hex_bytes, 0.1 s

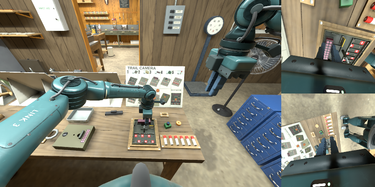R 241 195 275, 0 100 0, -2 0 -100, 14. L 37 494 382, 1 100 1, -3 1 -100, 21. Base. Head 0 37. Camera 1398, 0 61 80, 100 0 0

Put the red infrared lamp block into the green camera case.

800800800800800800DF2800800800800800800AC3800800800800800
